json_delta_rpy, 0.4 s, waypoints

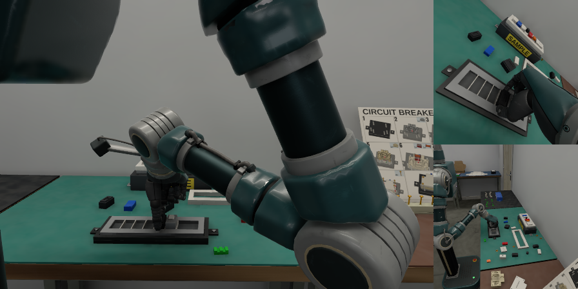R 366 -69 33, 0 1 -100, 100 1 0, 22, tips 15 21 124, 15 71 125, 7 45 63, -10 42 56, -22 41 51. Base. Camera -224 -176 309, 98 -1 -19, -1 -100 2

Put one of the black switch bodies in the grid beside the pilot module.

{"arm": {"position": {"x": 0.3, "y": -0.1, "z": 9.2}, "rotation": {"roll": 0.0, "pitch": 0.1, "yaw": 0.0}, "grip": 0.28, "thumb": {"thumb_x": 0.0, "thumb_y": -3.6, "thumb_z": 0.0}, "index": {"index_x": 0.0, "index_y": 2.5, "index_z": -0.1}, "middle": {"middle_x": 0.0, "middle_y": -0.8, "middle_z": -0.3}, "ring": {"ring_x": 0.5, "ring_y": -1.2, "ring_z": 0.7}, "little": {"little_x": 0.7, "little_y": -0.9, "little_z": 0.8}}, "base": {"forward": -0.8, "left": 0.2, "turn_left": 0.0}}
